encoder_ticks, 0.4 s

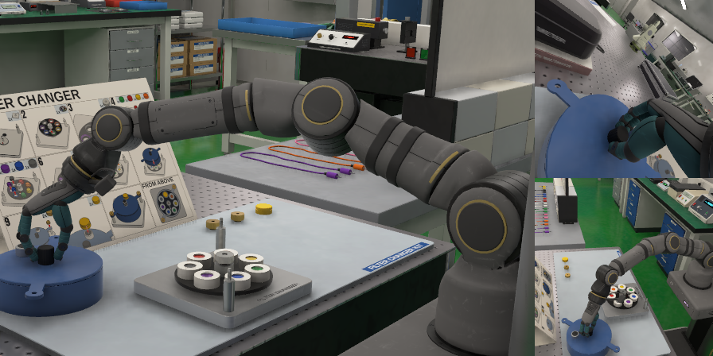R joints 0 64 36 47 -19 41 -23, 663 218 78, 0 0 -100, 75 66 0, 20, tips 13 22 105, 20 56 106, 5 54 106. Torso joints 501. Base. Camera -357 995 537, 60 -76 -26, -78 -63 4
2051,2777,2458,2584,1828,2516,1786,20,13,22,105,20,56,106,5,54,106,501,0,0,2048

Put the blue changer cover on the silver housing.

2066,2736,2464,2609,1836,2535,1791,3,14,32,101,19,47,104,5,50,104,501,0,0,2048
